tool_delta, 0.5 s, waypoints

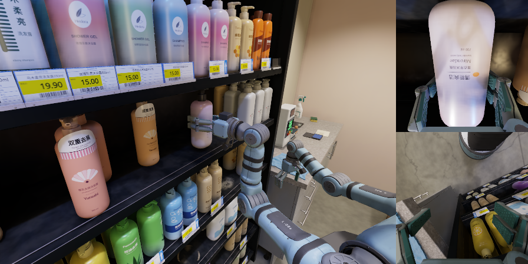R 493 672 854, 0 100 0, -93 0 -37, 120. L 4 228 672, -73 0 68, -68 0 -73, 82. Camera 1598, 0 39 92, 100 1 0

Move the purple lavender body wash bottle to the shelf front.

R501500500500500500500 L511497494500500500491
